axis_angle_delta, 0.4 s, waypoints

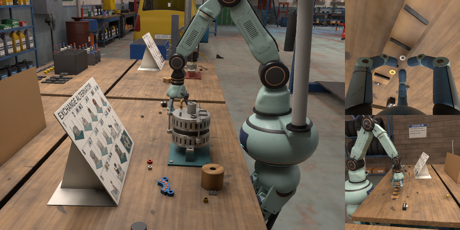R 397 -48 33, 1 0 -100, 100 -1 1, 24, tips 0 -20 133, 17 10 133, -17 10 133. Base. Camera 358 1418 536, 4 -95 -32, -100 -5 3

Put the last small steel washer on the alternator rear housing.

position: 0.0 -0.1 -2.8; rotation: -0.99 -0.17 -0.03 0.4; gripper: 2.4; thumb: 0.0 -0.1 0.0; index: 0.0 0.0 0.0; middle: 0.0 0.0 0.0
